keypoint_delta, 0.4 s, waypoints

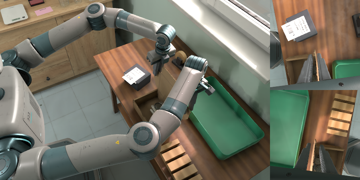R 237 849 530, 5 99 -10, -88 0 -48, 28. L 113 850 756, -5 99 9, 88 0 48, 15. Camera 1035, 0 80 60, 100 0 0

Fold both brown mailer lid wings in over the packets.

R498500499476500487524501515 L500500500485500493512500506
